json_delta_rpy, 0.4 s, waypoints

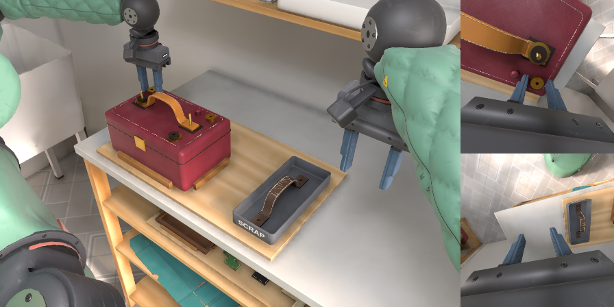R 503 -381 312, 0 0 -100, -16 99 0, 50. L 540 280 153, 0 0 -100, -34 94 0, 36. Camera 61 -595 708, 51 59 -63, 75 -66 -1

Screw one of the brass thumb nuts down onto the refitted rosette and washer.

{"right": {"position": {"x": 0.0, "y": -0.1, "z": 0.0}}, "left": {"position": {"x": 0.0, "y": 0.6, "z": -0.2}, "rotation": {"roll": -0.4, "pitch": -0.2, "yaw": 0.0}, "grip": 0.00}}
